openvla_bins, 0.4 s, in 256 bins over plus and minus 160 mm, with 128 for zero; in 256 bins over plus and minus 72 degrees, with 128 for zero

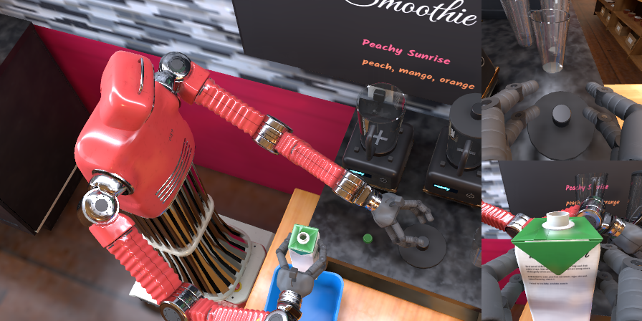R 171 219 1661, 29 -80 52, 95 17 -27, 60, tips 18 -40 146, 18 36 146, -18 36 146, -18 -40 146. L 492 191 1728, 84 52 13, -44 81 -38, 58, tips 18 37 146, 18 -37 146, -18 -37 146, -18 37 146. Camera 1757, -15 -49 -86

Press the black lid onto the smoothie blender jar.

128 128 128 128 128 128 91 128 128 128 128 128 128 128 128 128 128 128 128 133 135 136 128 128 128 109 128 125 128 128 131 128 128 131 128 128 125 128
